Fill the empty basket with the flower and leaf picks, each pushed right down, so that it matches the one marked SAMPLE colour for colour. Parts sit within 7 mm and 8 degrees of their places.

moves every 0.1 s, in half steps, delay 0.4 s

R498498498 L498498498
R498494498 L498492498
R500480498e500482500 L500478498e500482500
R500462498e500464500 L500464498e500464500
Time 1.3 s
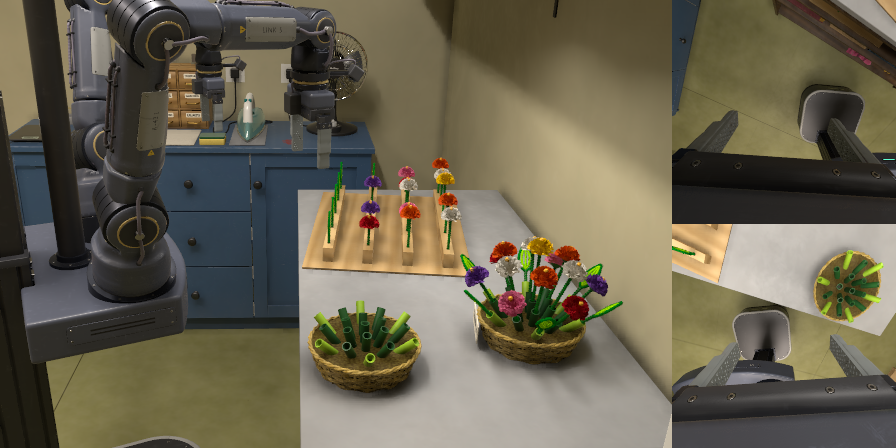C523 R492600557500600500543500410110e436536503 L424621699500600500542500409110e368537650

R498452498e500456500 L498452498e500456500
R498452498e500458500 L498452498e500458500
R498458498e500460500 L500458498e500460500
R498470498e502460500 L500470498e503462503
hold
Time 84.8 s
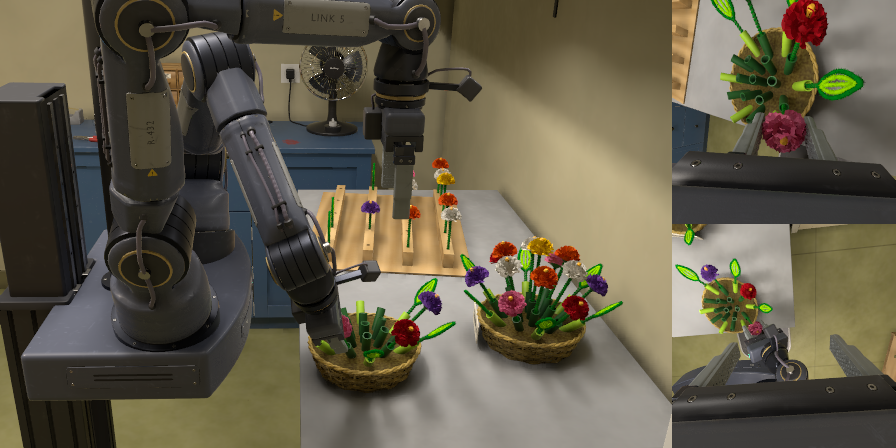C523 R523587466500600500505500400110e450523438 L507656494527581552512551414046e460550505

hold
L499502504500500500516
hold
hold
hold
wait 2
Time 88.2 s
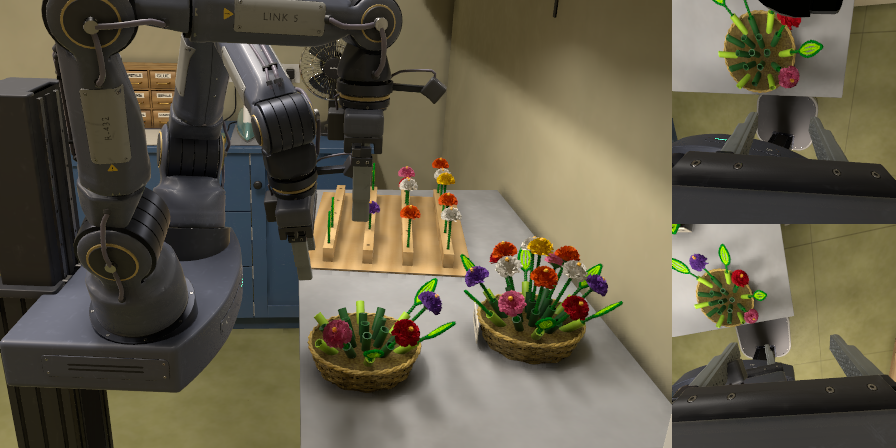C523 R507587463500600500492500400110e428523446 L489619485514597520493522403062e451528539

B464541422
B463542420
B463541421
B464540424
B467537429
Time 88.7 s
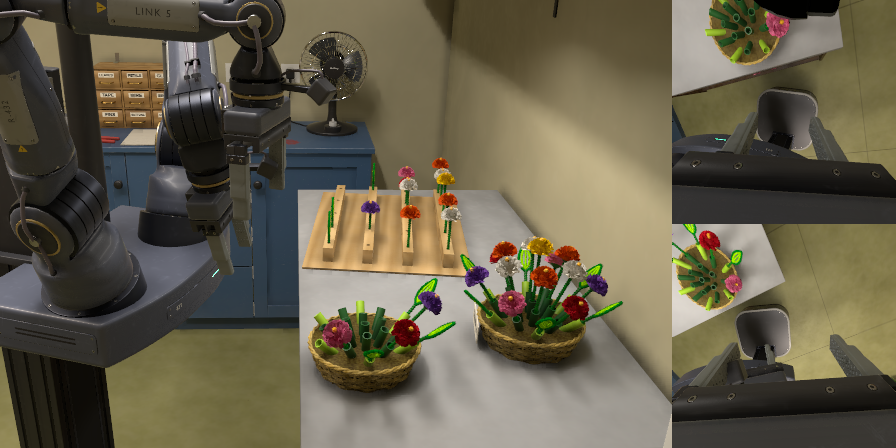C523 R475587463500600500468500405110e397523463 L463619489519597516470522407062e441528549

B468535433
B472530441
B474527447
B479522458
B483518466
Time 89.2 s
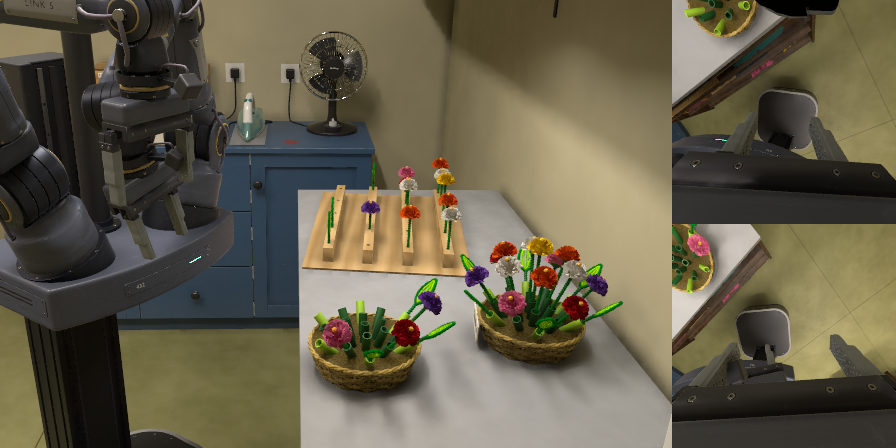C523 R436587474500600500440500420110e360523501 L433619502523597510442522421062e429528567

B489511477
B494506487
hold
hold
hold
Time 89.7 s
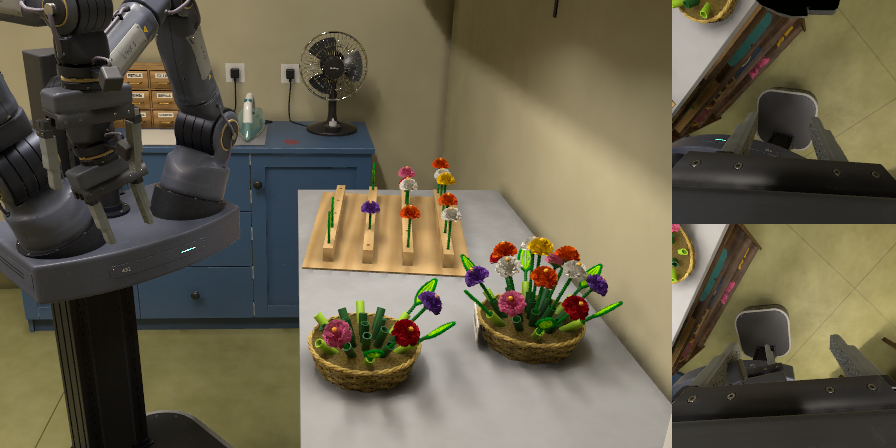C523 R417587485500600500428500431110e347523522 L419619513524597506430521432062e426528577

hold
hold
L519502520500500500484
L539504537500498502500
L561508554499494504500
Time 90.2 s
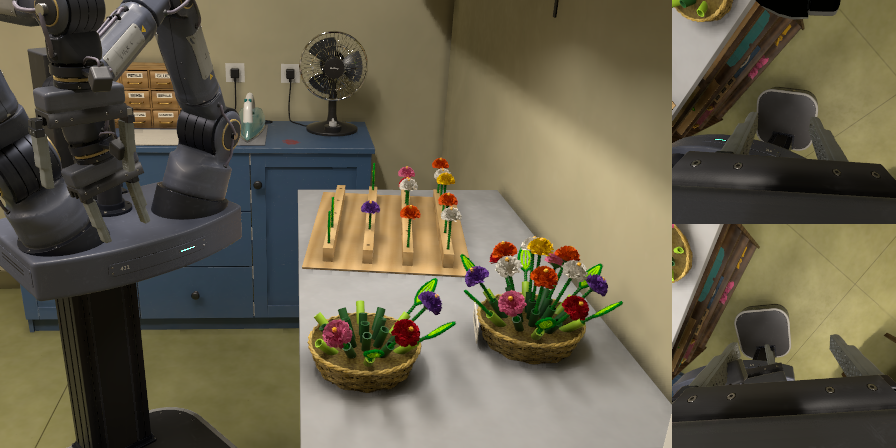C523 R416587485500600500427500432110e347523523 L418619513524597506429522433062e426528577

L575512563500492508500
L582514568503488512500
L585514571503484514500
L583514572503482516500
L584514574501482516500
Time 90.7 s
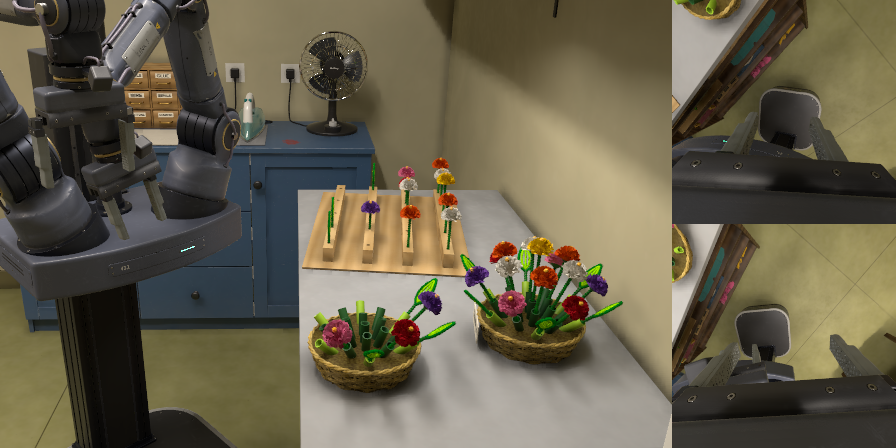C523 R416587485500600500427500432110e347523523 L428621522522597506430520431052e434523585

L581516572501482516500
L580516575503482516500
L578516575503482516500
L576516575503482516500
L574518578503482516500
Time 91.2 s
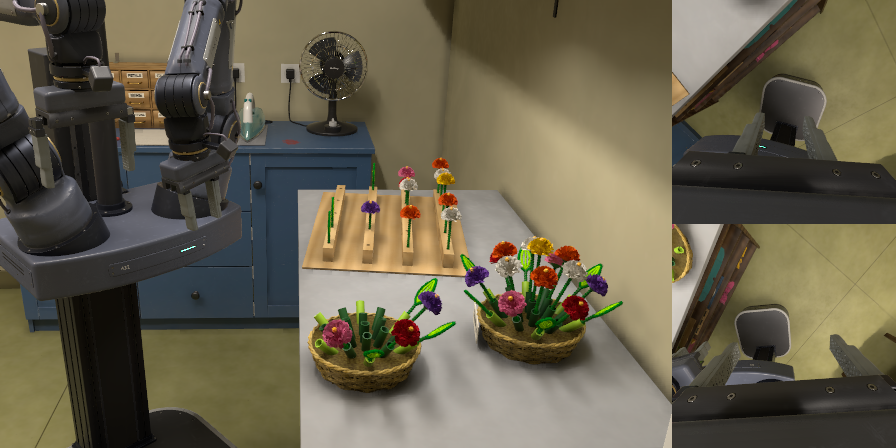C523 R416587485500600500427500432110e347523523 L450625540506599510439512421046e451520599

L571518581503482516500
L567518583503482516500
L566518586503482516500
L564520588503482516500
L560520587501482514500
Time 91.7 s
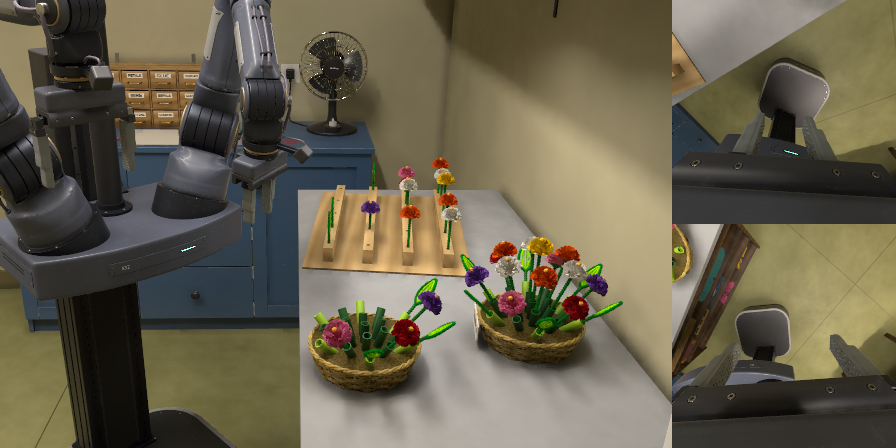C523 R416587486500600500427500432110e347523523 L470630559490599512451506413046e459521609

L557520592503480516500
L553520591503482516500
L551524593503482516500
L547524594503482516500
L543524595503484514500
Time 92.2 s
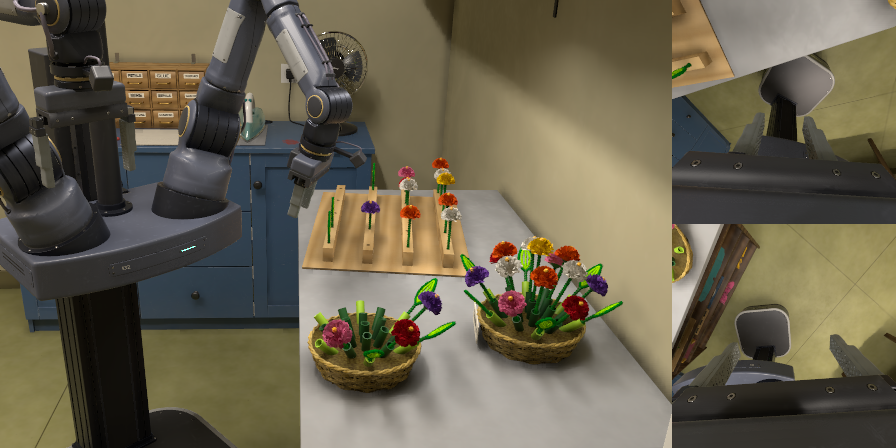C523 R416587486500600500427500432110e347523523 L489636584471595510468501405046e468523616

L542528597503484514500
L535530595503486512500
L531534594502490508500
L518534574501494504500e545534498
L506532548
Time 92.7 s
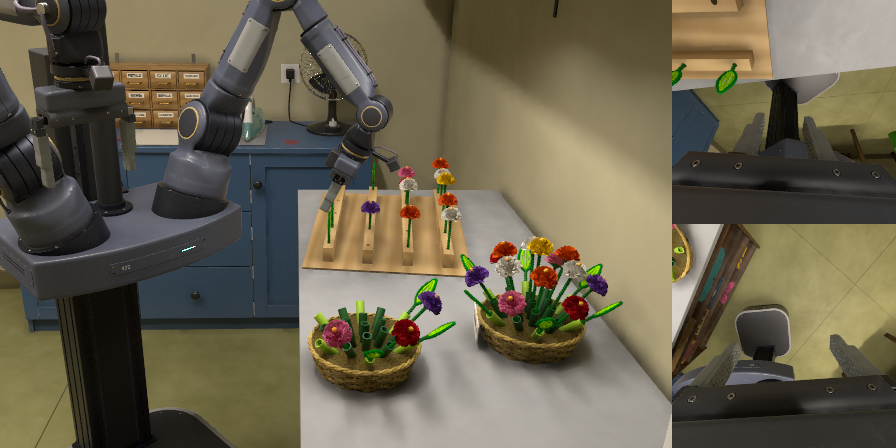C523 R416587486500600500427500432110e347523523 L502643610456589507484499401046e481530614

L501518522
L497504507
hold
hold
hold
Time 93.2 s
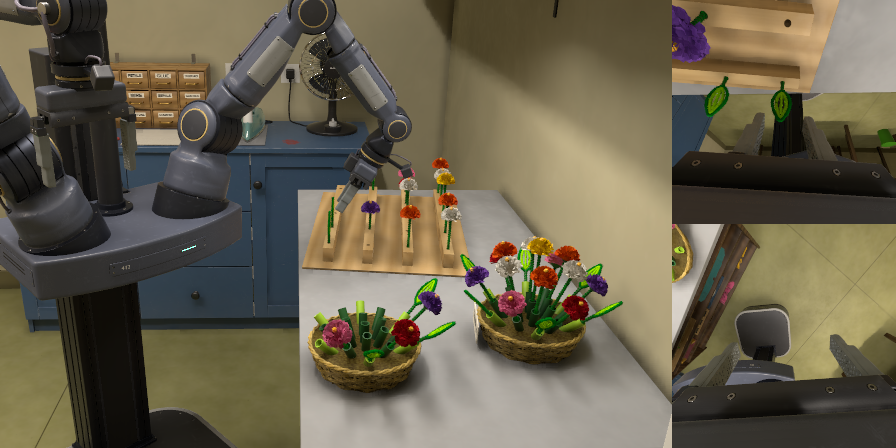C523 R416587486500600500427500432110e347522523 L508651628450587504491499400046e492538614

hold
L498500498
hold
hold
hold
L488514501
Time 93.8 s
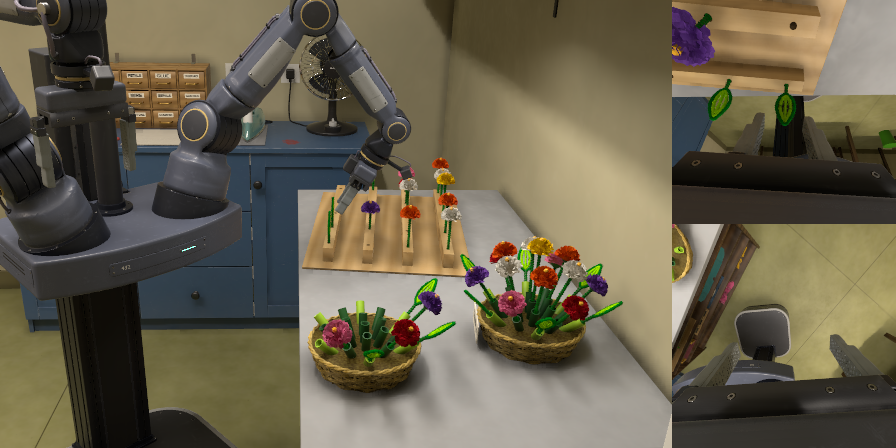C523 R416587486500600500427500432110e347522523 L508652629451587504491500400046e492538614

L480532500500500502500
L474544502
L472548502
L474540502
L480530502
L486516503
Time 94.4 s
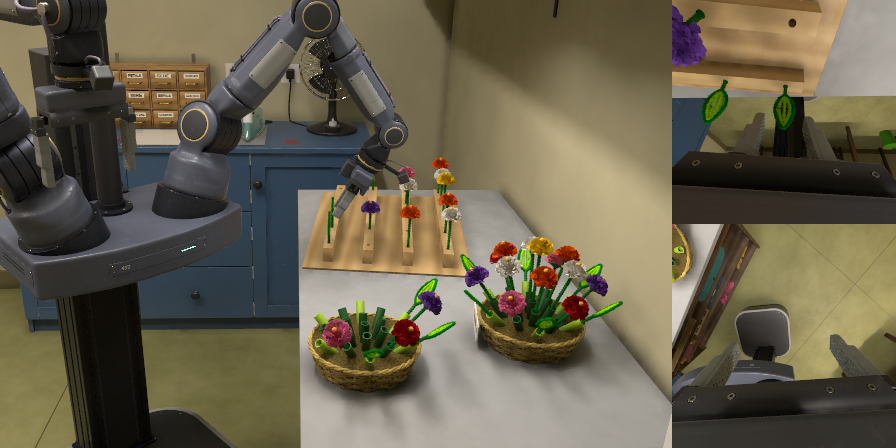C523 R416587486500600500427500432110e347522523 L506657629450586505491500400046e495541613

hold
hold
L500498500500500500460
L500498500500500500460
L498498500500500500460
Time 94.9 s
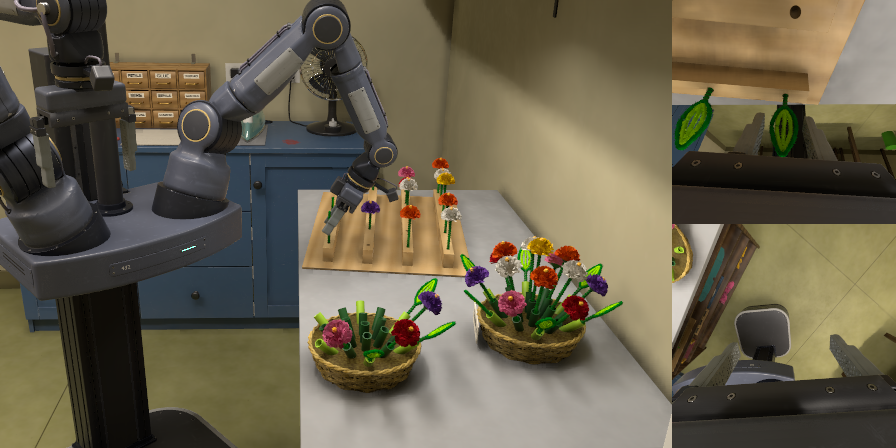C523 R416587486500600500427500432110e347522523 L501665629450586504491500400046e498544613

hold
L498500500500500498460
L498500500500500498490
L498500500500500500490
L498500500500500500490
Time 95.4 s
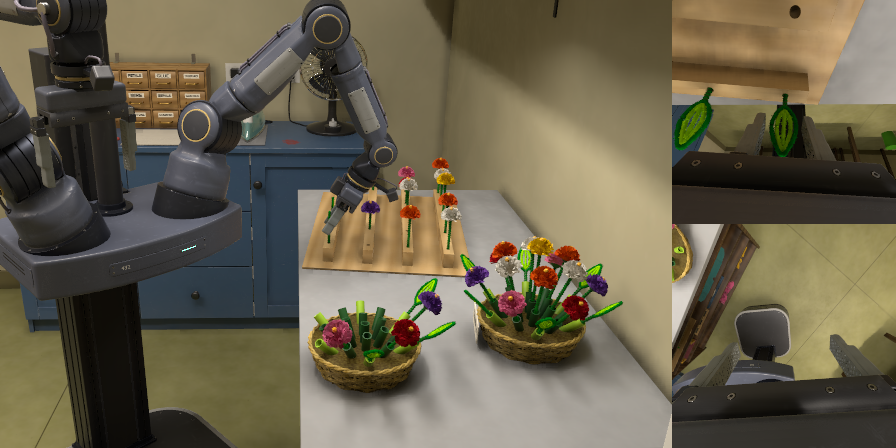C523 R416587486500600500427500432110e347522523 L501665629449586505491500400036e498544613

hold
hold
hold
hold
hold
L498476500
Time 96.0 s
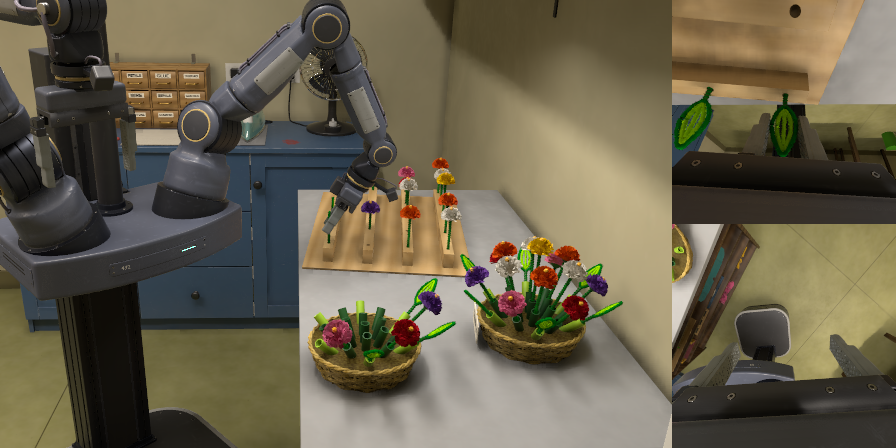C523 R416587486500600500427500432110e347522523 L501665629450586505491500400033e498544613

L498452498
L496430493
L495420479502498500500
L490432443501496496500
L483456412502492491500
L480472398503488487500
L477480395504486483500
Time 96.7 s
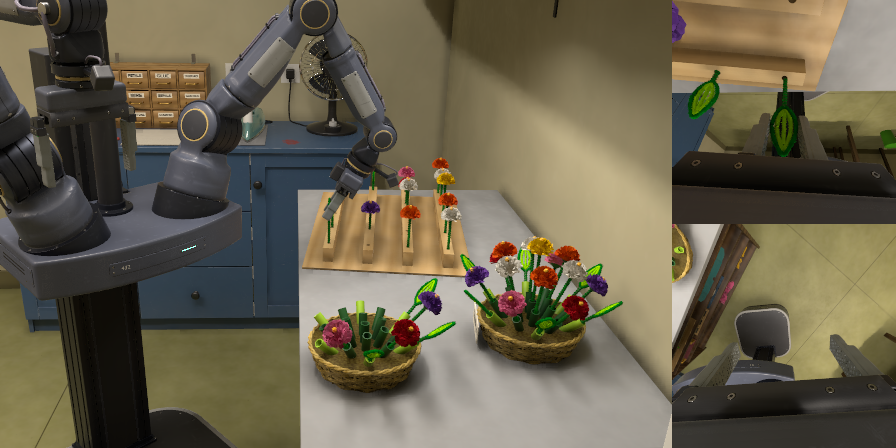C523 R416587486500600500427500432110e347522523 L501651627451587504492500400033e488535615

L474484393504484481500
L475488395504484481500
L476492393504484479500
L479494394504484479500
L478494390504482479500
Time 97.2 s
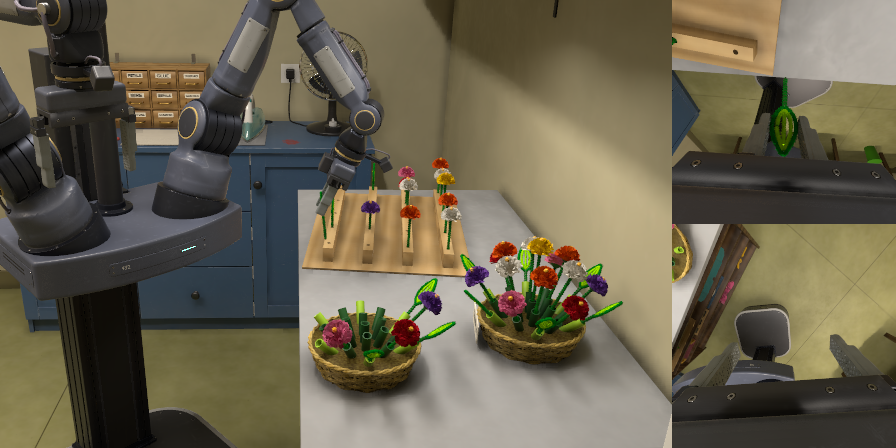C523 R416587486500600500427500432110e347523523 L495643600462593503503505400033e474526614

L480496392504482481500
L480498392504484481500e468502427
L481500394504484479500
L480502390504484479500
L482504391504484479500
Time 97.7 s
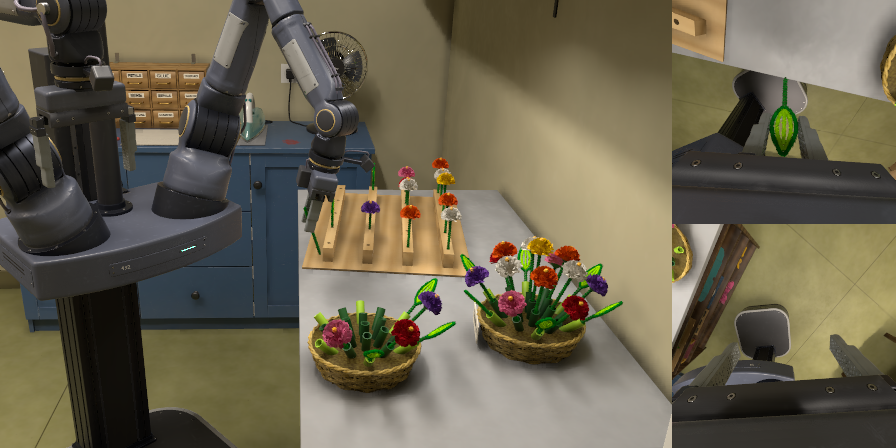C523 R416587486500600500427500432110e347522523 L490642573479598503518507402033e468524607

L485504393504484481500
L485504393504484481500
L486506397502484481500
L487508394502484479500
L489512392504484479500
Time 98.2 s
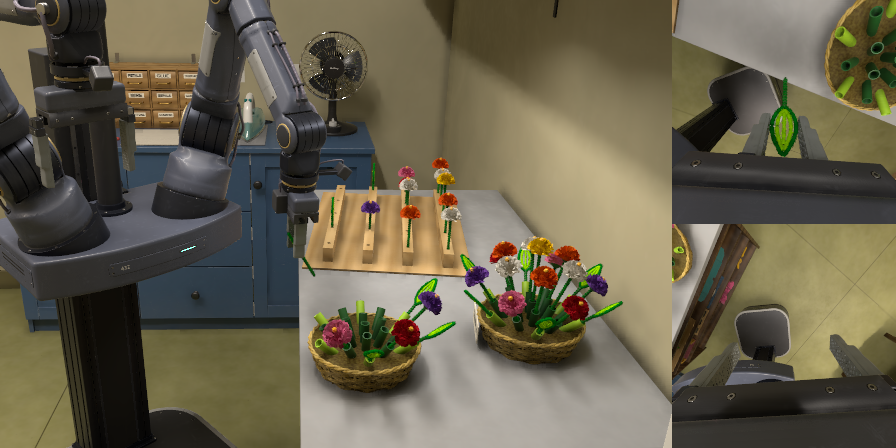C523 R416587486500600500427500432110e347523523 L485643540499600507535507407033e454528580

L492512397504486481500
L496514397502488483500
L501516402501490487500
L508522426501494494500
L512524454500498498500
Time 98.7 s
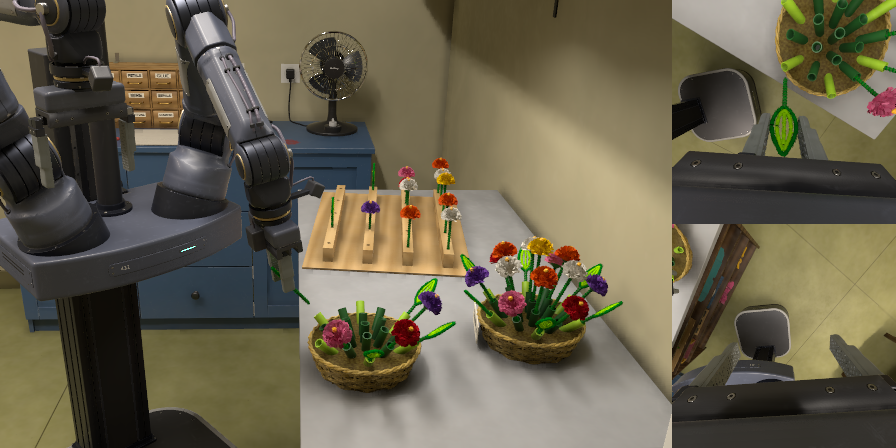C523 R416587485500600500427500432110e347523523 L482645514514598512548503413033e443538562

L510514479
hold
hold
L501498504
hold
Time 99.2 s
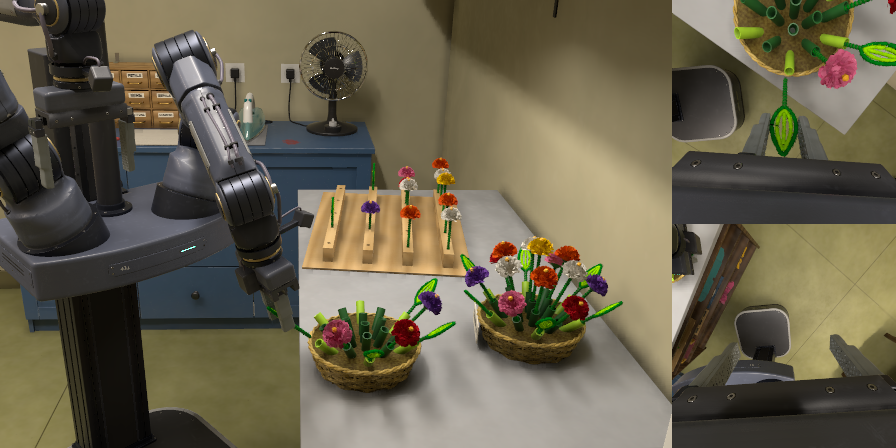C523 R416587485500600500427500432110e347523523 L484651493521597515554501416033e440556546

hold
L501498506
L503498505
hold
hold
hold
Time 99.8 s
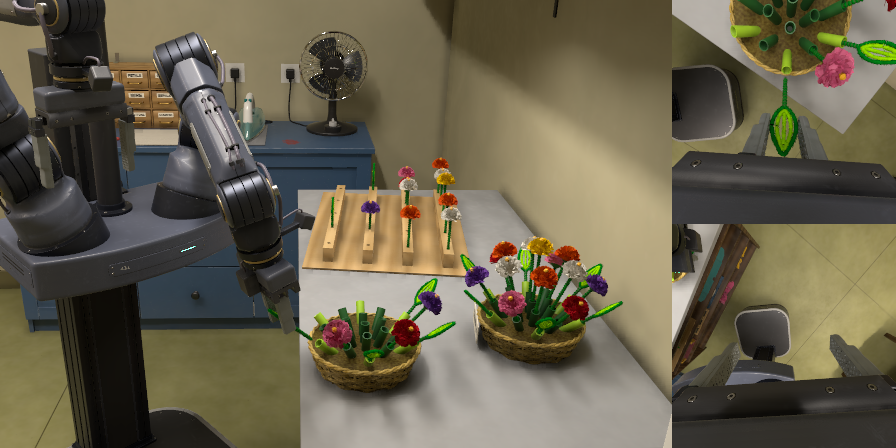C523 R416587485500600500427500432110e347523523 L484651493521597514554501416033e440556546

L504506507500500498500
L510512510
L515518513
L520522516
L522524516
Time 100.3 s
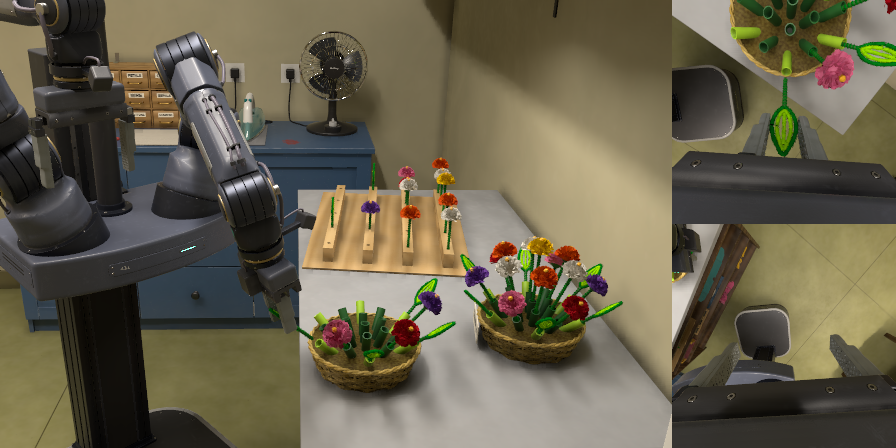C523 R416587485500600500427500432110e347523523 L484651494522597514554500416033e440556546

L520522518
L518520515
L515516513
L510510508
L506504507
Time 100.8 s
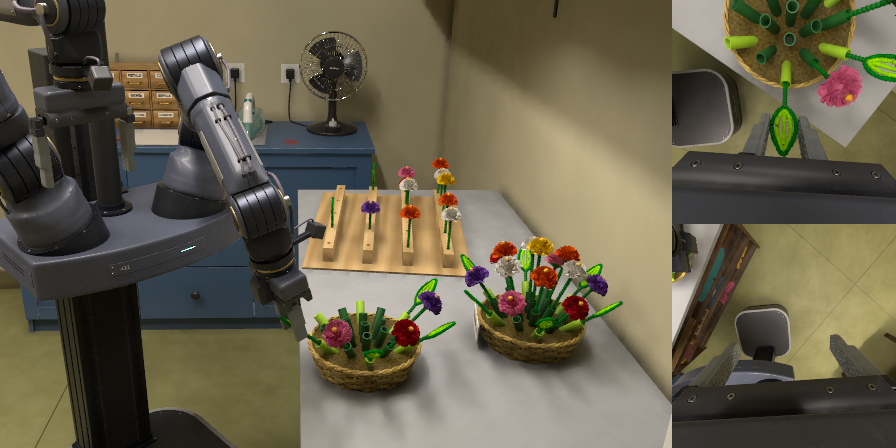C523 R416587485500600500427500432110e347523523 L489657496522597514554500416033e442557545

hold
L506504507
L506504507502500498500
L501508504506500490500
L496508501509500484510
L496508501507500486500
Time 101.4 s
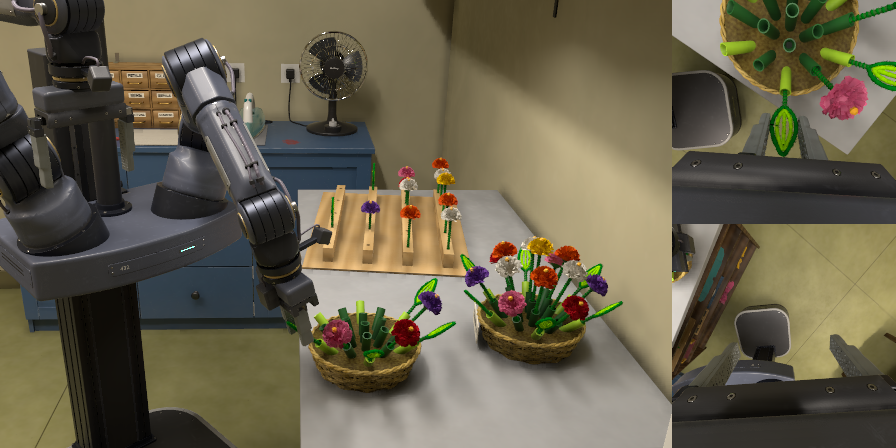C523 R415587485500600500427500432110e347523523 L491659498522597514554500416033e444559545

hold
hold
hold
hold
hold
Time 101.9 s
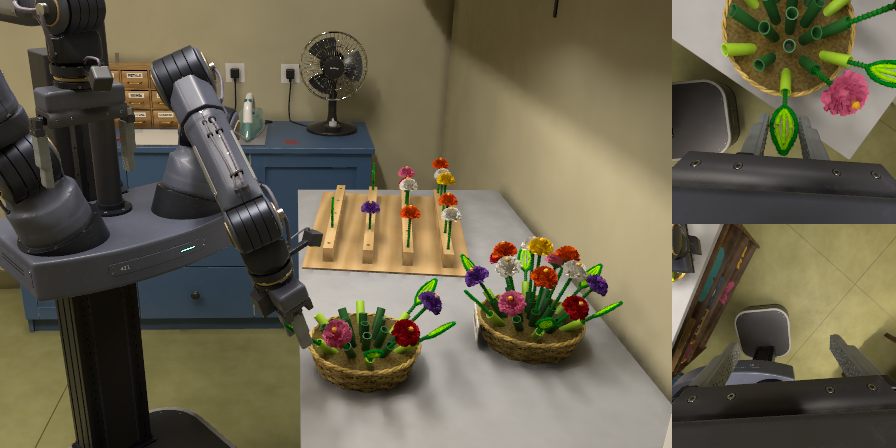C523 R416587485500600500427500432110e347523523 L490661497530594519554500416043e439562542

hold
L498498502
hold
L498500502
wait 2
L493478497
L487454497
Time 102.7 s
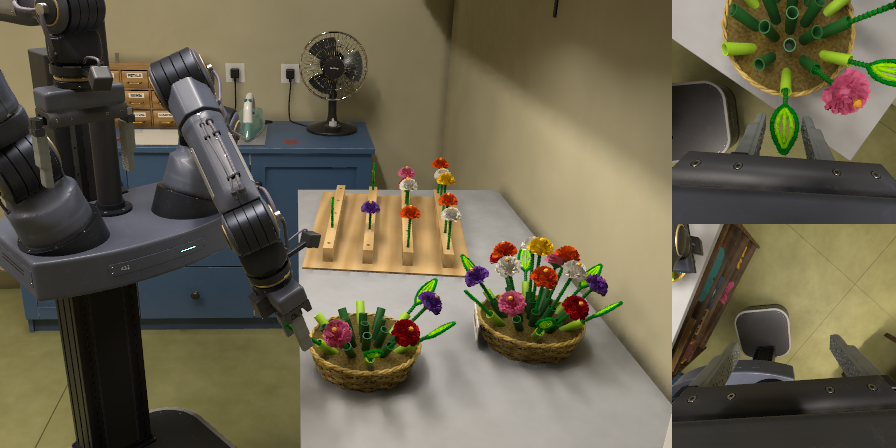C523 R416587485500600500427500432110e347523523 L490661497530594519554500416043e438562542

L485438516
L491436541500500502503
L501452569499504506500
L513470595498506509500
L517484605497508513500
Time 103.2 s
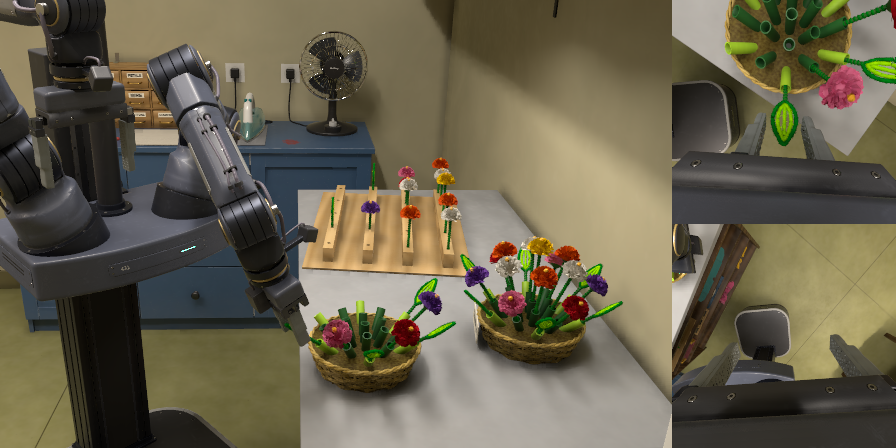C523 R416587485500600500427500432110e347523523 L488654497530594518554499416043e436557545

L517486605496512517500
L517490605496514519500
L520492608496514519500
L519492606496512519500
L517494607496512519500
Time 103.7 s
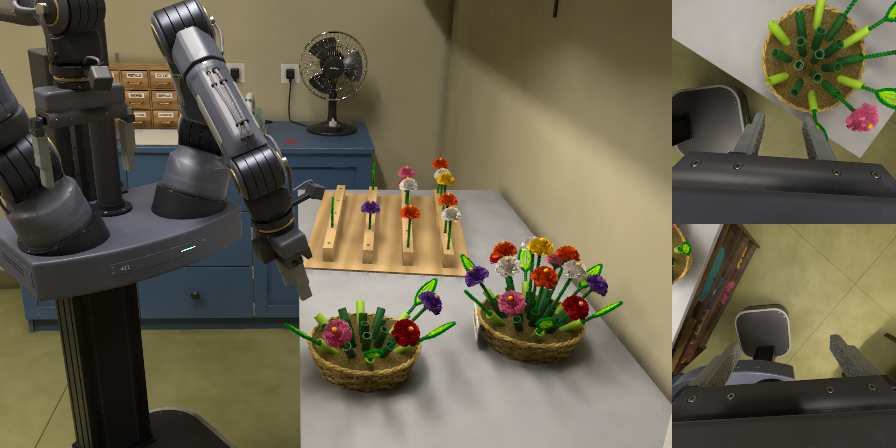C523 R416587486500600500427500432110e347523523 L490645519523596515549502413046e441538562

L517496607496514519500
L517496605498514519500
L519498606498512519500
L519498604496512519500
L517498605496514519500
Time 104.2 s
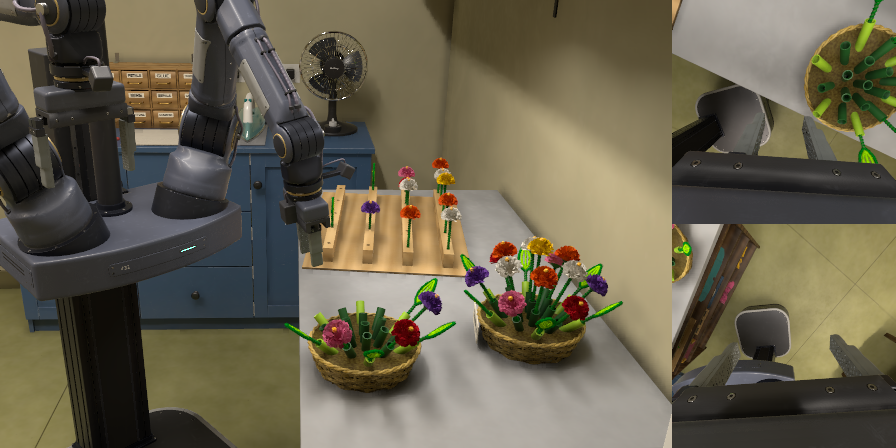C523 R416587486500600500427500432110e347523523 L495643547507599508537505407046e457527584

L517500607496514519500
L517500607496514519500
L517502605496514517500
L517502605496512517500
L517502607496512519500
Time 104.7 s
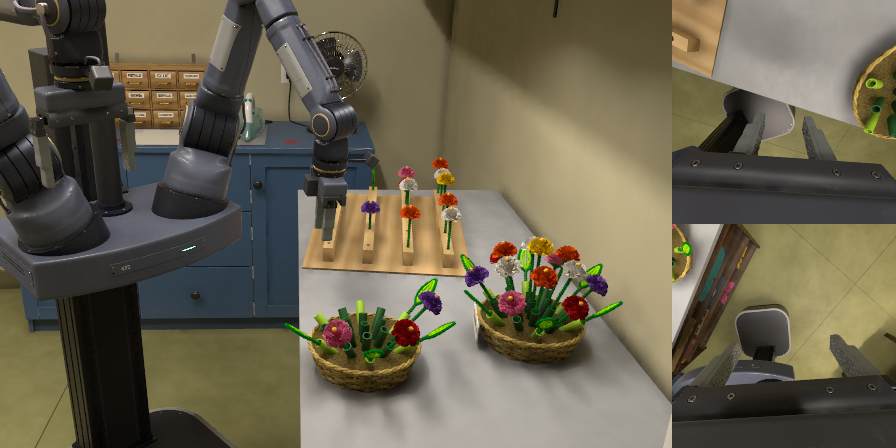C523 R416587486500600500427500432110e347523523 L500643575489599505523507403046e468524605

L518504609496514519500
L517504605498516519500
L515506605498514519500
L515508605496514519500
L515510607496514517500
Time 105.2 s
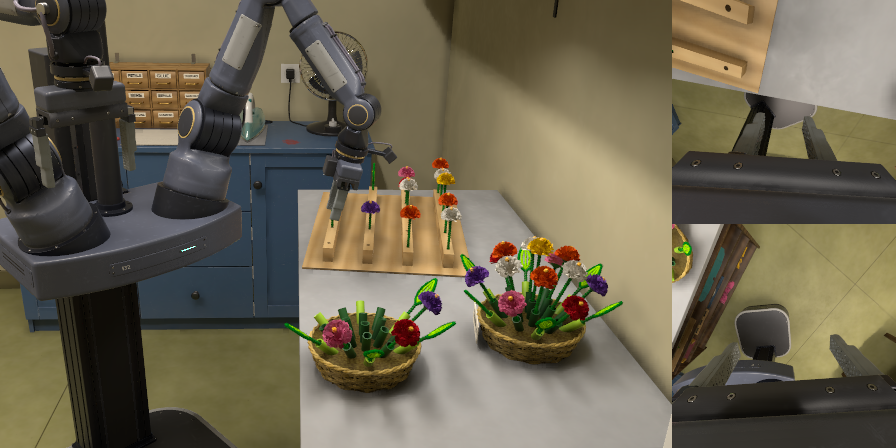C523 R416587486500600500427500432110e347523523 L505644604472596502510505401046e475526616

L513510606498512517500
L511514606497510513500
L507518599498508509500
L501522578
L495522550500502502500
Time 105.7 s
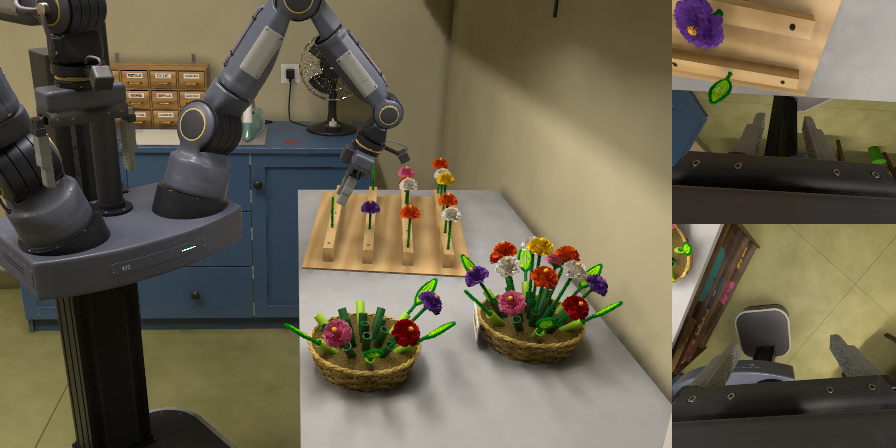C523 R416587486500600500427500432110e347523523 L509646633456590503496502400046e488535619

L495514526
hold
hold
hold
hold
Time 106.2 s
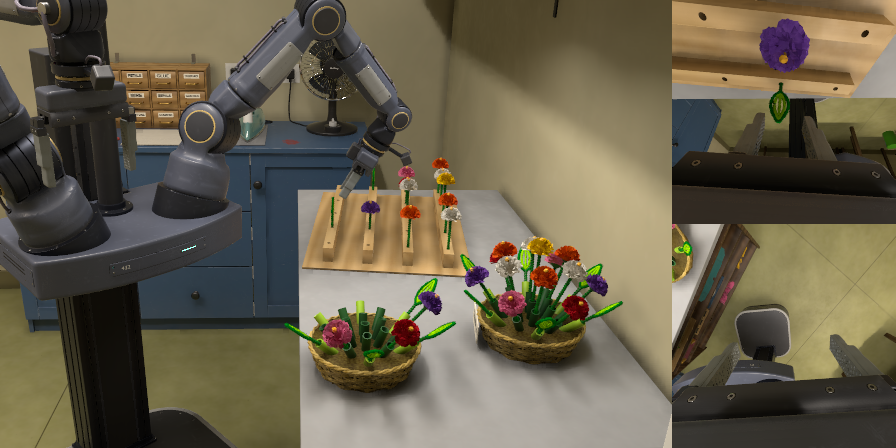C523 R416587486500600500427500432110e347523523 L510652654450587504492499400046e496542623

hold
L498500498
hold
L498498498
hold
hold
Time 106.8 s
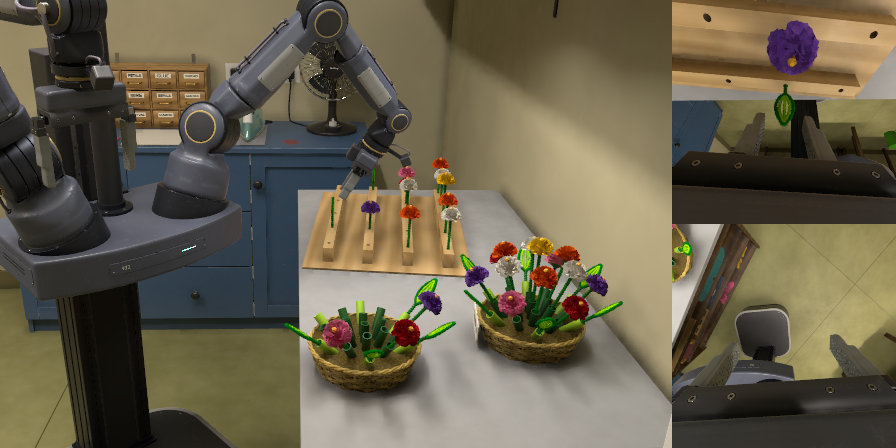C523 R416587486500600500427500432110e347523523 L511652654451587504491500400046e496542623

hold
L488516501
L478532503502502502500
L472544504
L470546503500500500500
L472540502
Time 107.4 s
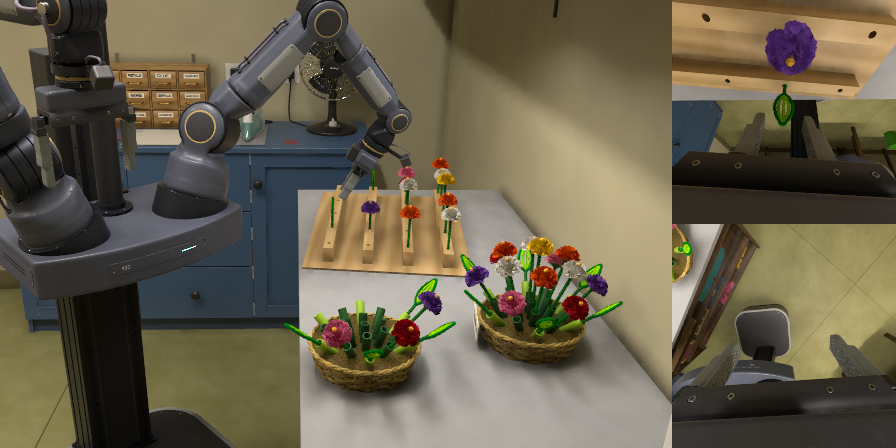C523 R416587486500600500427500432110e347523523 L510653653451587504491500400046e496543623

L478530503
L488516503
hold
hold
L498498500500500498460
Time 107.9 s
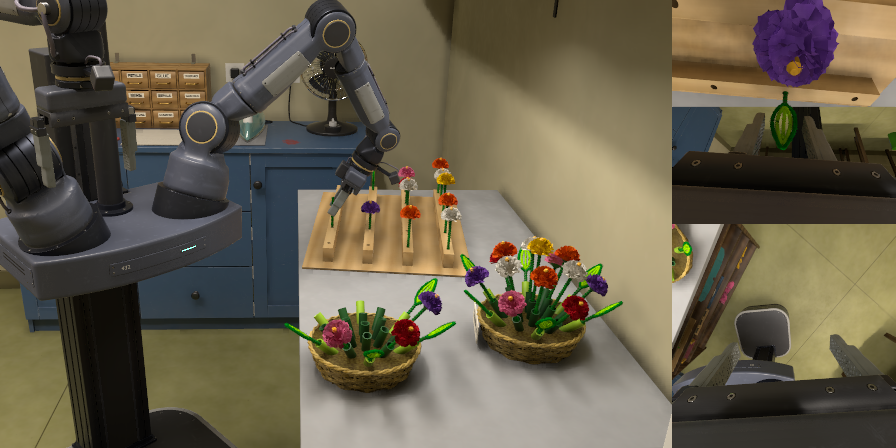C523 R416587486500600500427500432110e347523523 L503664654450586505491500400046e501548623

L498498500500500500460
L498498500500500500460
hold
hold
hold
hold
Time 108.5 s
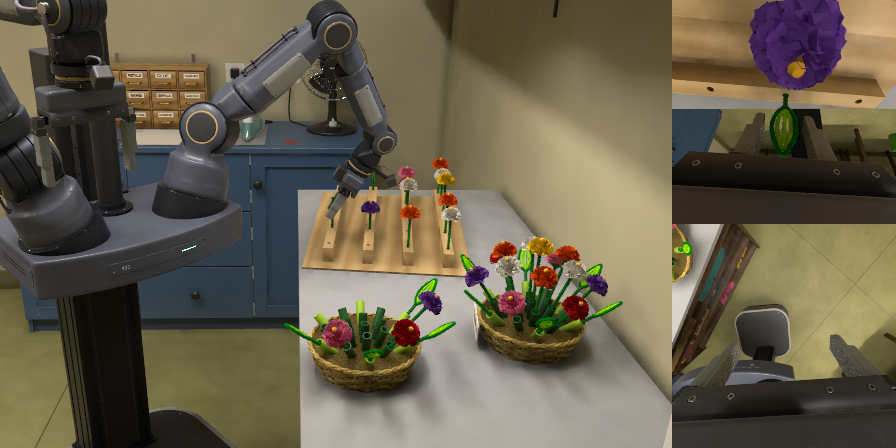C523 R416587486500600500427500432110e347523523 L503665654450586505491500400046e501548623

L498500500500500500460
L498500500500500500490
L498500500500500500490
L498500500500500500490
hold
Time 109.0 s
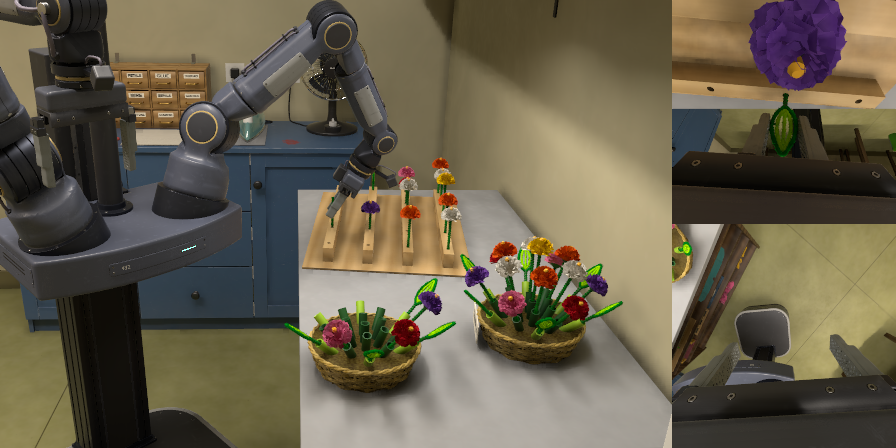C523 R416587486500600500427500432110e347523523 L503665654450587505491500400033e501548624

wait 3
L498478500e488486492
L498454498
L498430492
L498420482500500498500
L501434447497502497500
L502454416496504493500
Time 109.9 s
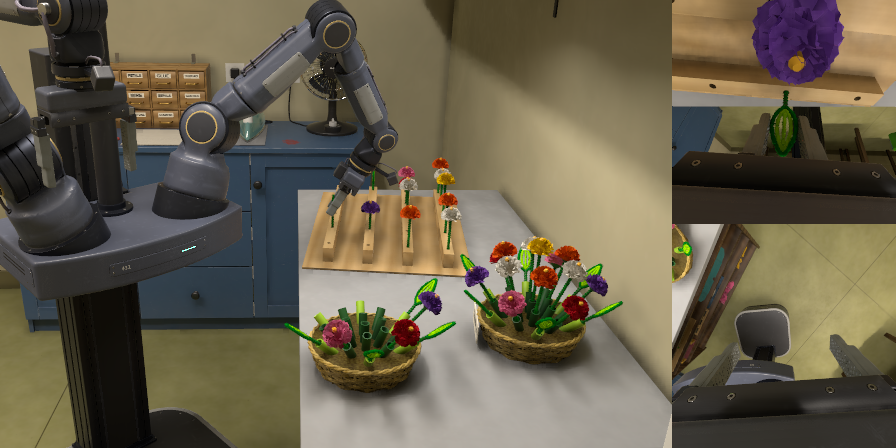C523 R416587486500600500427500432110e347523523 L503660654450587505491500400033e498545622

L500468398495508487500
L497476392494510481500
L495484395493510479500
L493488393491510477500
L491492393491510477500
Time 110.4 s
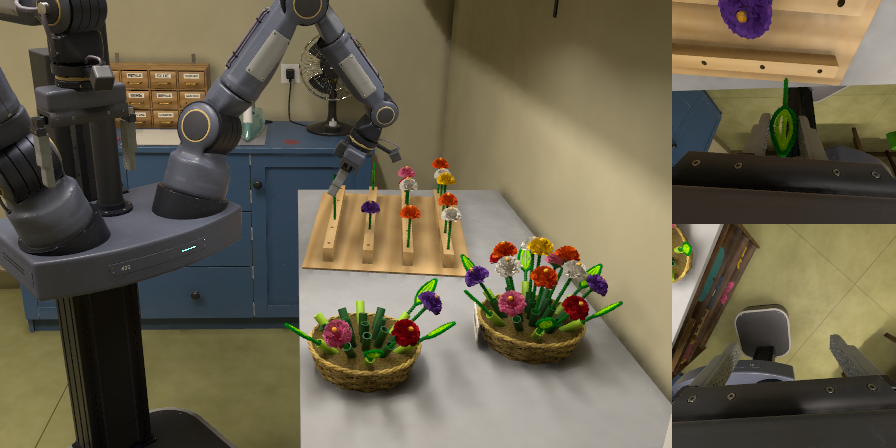C523 R416587486500600500427500432110e347523523 L504645637456590505487499401033e482531621

L487494394493510479500
L482496391493510477500
L479496394493510477500
L475498395491512477500
L473502395491512479500
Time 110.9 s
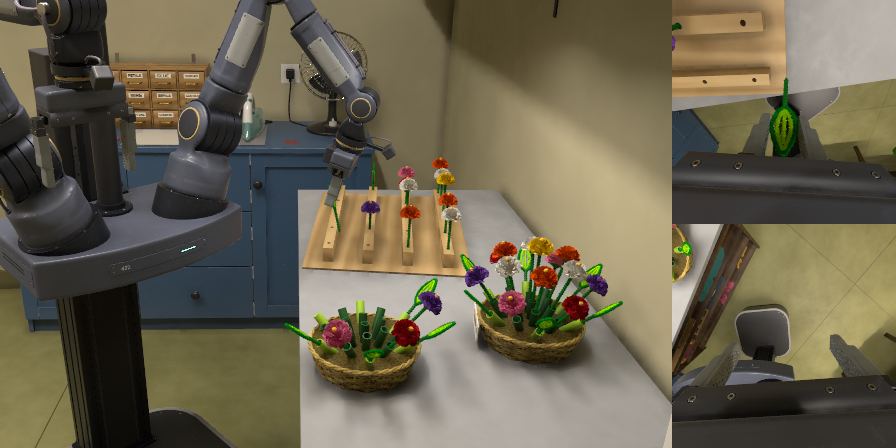C523 R416587486500600500427500432110e347523523 L502642608476597503477497403033e470524622

L469504396493510479500
L466504399493510477500
L462506402491510479500
L460510402491510479500e473498422
L460512402493510479500
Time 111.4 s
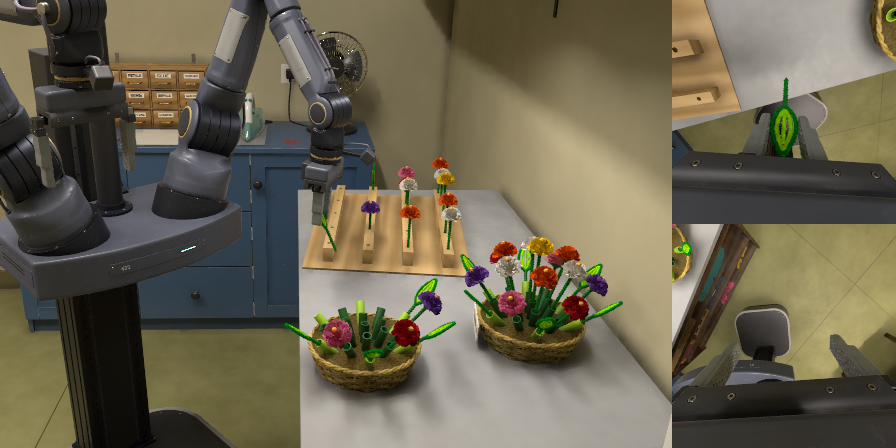C523 R416587486500600500427500432110e347523523 L496643579497600498467497406033e466523617

L460514400493512479500
L464516401494510481500
L470518408495506487500
L483520424496504493500
L497522447497502497500
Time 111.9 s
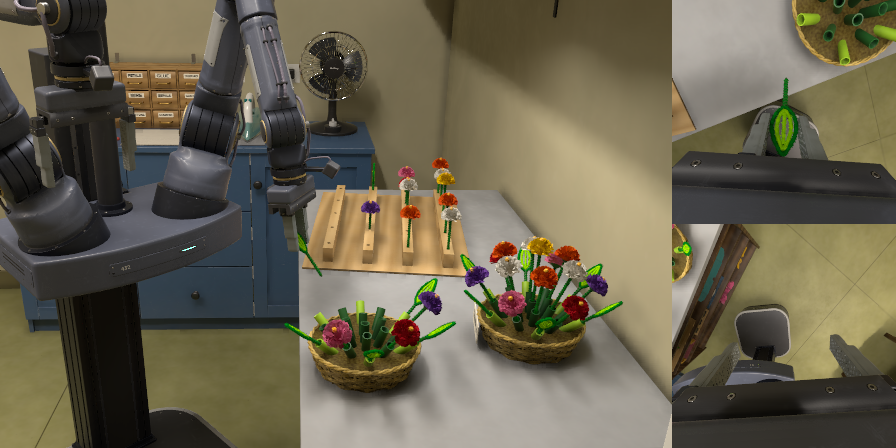C523 R416587486500600500427500432110e347523523 L486645554515599493458499409033e460522601

L503514477
hold
hold
hold
L500498502
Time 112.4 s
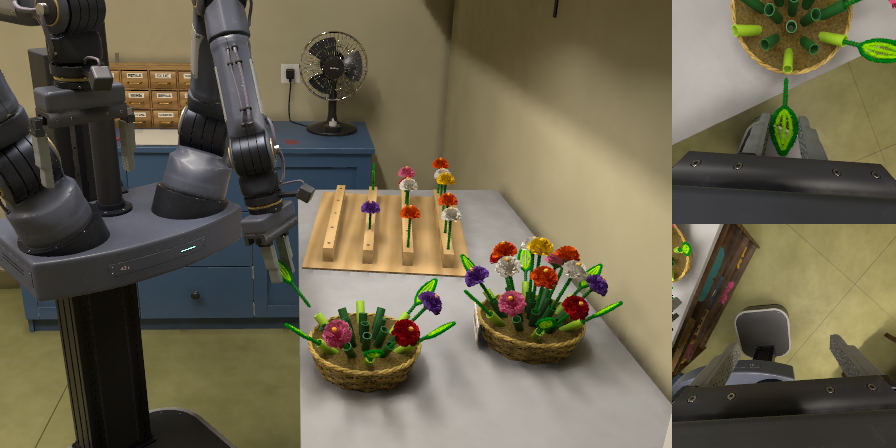C523 R416587485500600500427500432110e347523523 L481651534523597489454501411033e450528578

hold
L504502501
L514508497
L519514494498500500500
L521518491
L521522491
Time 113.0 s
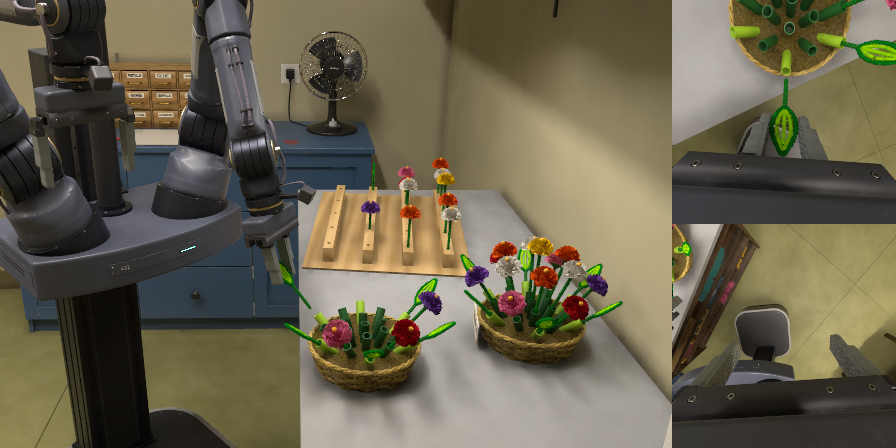C523 R416587486500600500427500432110e347523523 L482651534523597489454501411033e451528578

L523524491
L521522491
L517520492
L511512495
L508506498
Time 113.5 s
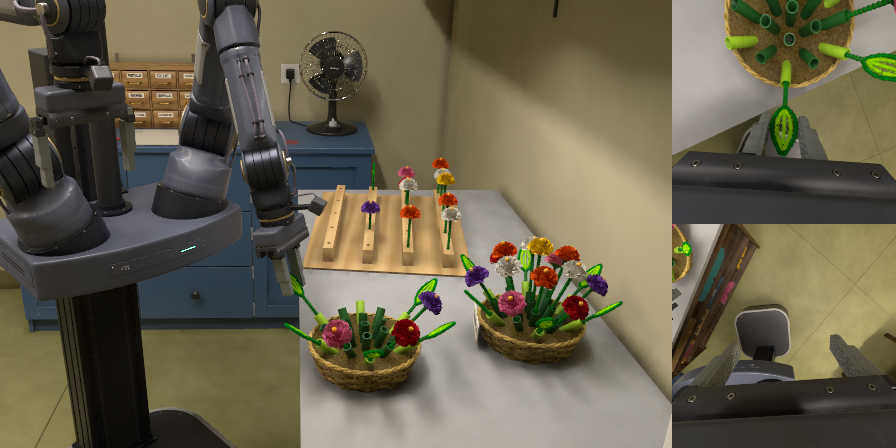C523 R416587486500600500427500432110e347523523 L488657531523597488454500411033e455532573

hold
hold
L502508502494500489500
L497510505490500482510
L497508503493500487500
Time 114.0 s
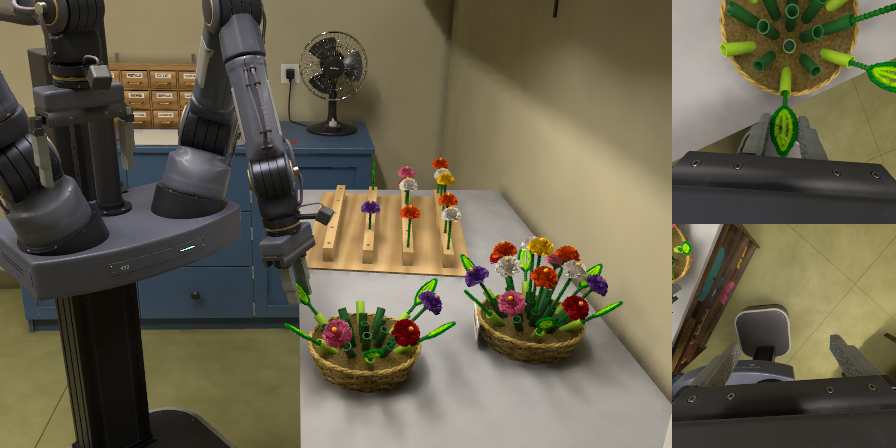C523 R415587486500600500427500432110e347523523 L489659530523597488454500411033e457534571

hold
L500502502
hold
hold
hold
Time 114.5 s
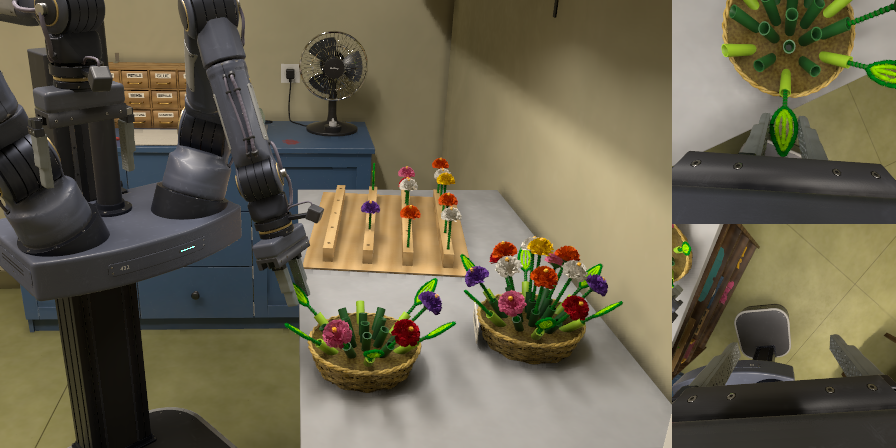C523 R416587485500600500427500432110e347523523 L489660531531594484454500411033e447535566

hold
hold
hold
hold
hold
